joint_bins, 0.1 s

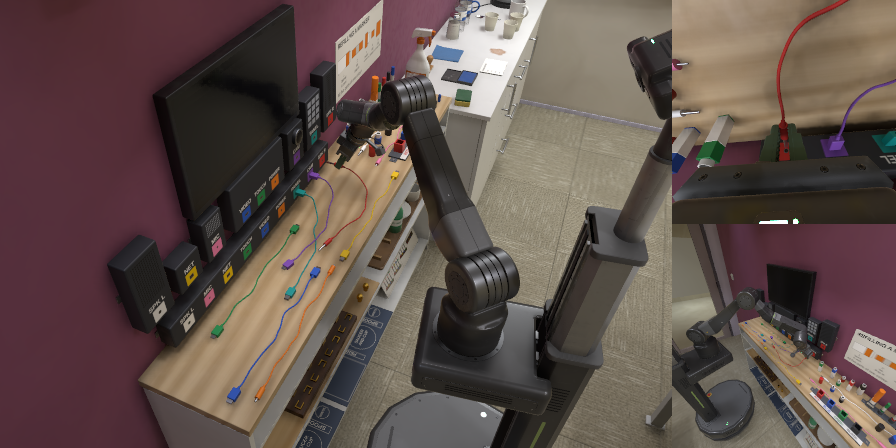R joints 52 63 52 22 48 -53, 515 -572 65, 42 -8 -91, 19 98 0, 11. Torso joints 523. Base. Camera 163 834 1113, 19 -72 -67, -97 -25 0

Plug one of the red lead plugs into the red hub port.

128 128 128 128 128 128 0 128 128 128 128
